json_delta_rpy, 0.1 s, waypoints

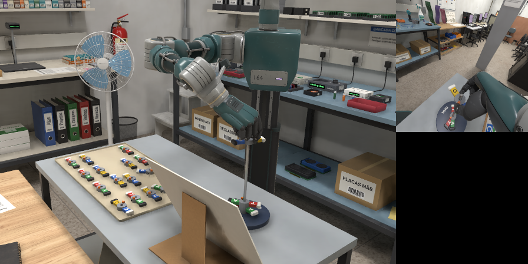R 576 5 1092, -39 16 -91, 36 93 1, 14, tips 15 26 124, 15 64 125, 6 45 62, -10 43 56, -22 42 51. Base. Camera 1581 106 1457, -92 -22 -33, -24 97 2

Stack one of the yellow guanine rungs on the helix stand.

{"arm": {"position": {"x": 0.4, "y": -0.2, "z": -22.1}, "rotation": {"roll": 0.0, "pitch": 0.0, "yaw": -0.1}, "grip": 0.00, "thumb": {"thumb_x": 0.7, "thumb_y": 13.1, "thumb_z": -3.4}, "index": {"index_x": 2.0, "index_y": -12.8, "index_z": -3.9}, "middle": {"middle_x": -0.1, "middle_y": 0.1, "middle_z": 0.1}, "ring": {"ring_x": -0.1, "ring_y": -0.6, "ring_z": 0.2}, "little": {"little_x": 0.5, "little_y": -0.5, "little_z": 0.4}}, "base": {"forward": -0.1, "left": 0.0, "turn_left": 0.0}}
